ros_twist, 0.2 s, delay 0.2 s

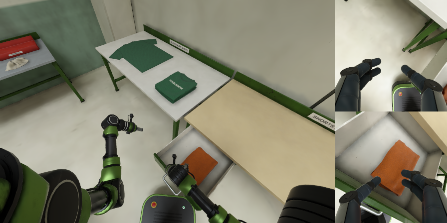R 344 -61 842, 40 -41 -82, -8 -91 42, 44, tips 0 -31 145, 12 30 147, -12 30 147. L 555 265 906, 42 -6 -91, -12 -99 0, 43, tips 0 31 146, 12 -30 147, -12 -29 147. Base. Head 4 53. Camera 106 6 1727, 60 5 -80, 8 -100 0

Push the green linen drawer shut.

right_twist: {linear: {x: -0.126, y: 0.113, z: -0.016}, angular: {x: -0.48, y: 0.15, z: 0.49}}
right_gripper: {position: 0.044}
right_thumb: {thumb_x: 0.000, thumb_y: 0.000, thumb_z: 0.000}
right_index: {index_x: 0.000, index_y: 0.000, index_z: 0.000}
right_middle: {middle_x: 0.000, middle_y: 0.000, middle_z: 0.000}
left_twist: {linear: {x: 0.027, y: 0.162, z: 0.020}, angular: {x: -0.01, y: -0.09, z: 0.29}}
left_gripper: {position: 0.044}
left_thumb: {thumb_x: 0.000, thumb_y: 0.000, thumb_z: 0.000}
left_index: {index_x: 0.000, index_y: 0.000, index_z: 0.000}
left_middle: {middle_x: 0.000, middle_y: 0.000, middle_z: 0.000}
cmd_vel: {linear: {x: 0.000, y: 0.000}, angular: {z: 0.00}}
head: {pan: 0.00, tilt: 0.00}
